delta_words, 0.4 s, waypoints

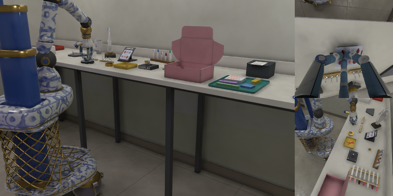R -415 320 1909, -9 97 22, -40 -24 88, 9, tips 0 -11 146, 8 5 147, -15 9 147. Base. Camera 1153, 0 30 95, 100 1 0

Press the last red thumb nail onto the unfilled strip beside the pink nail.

R right 1 tipaway 1 tipleft 1 close 1t500500500i500500500m500500500 B500500500
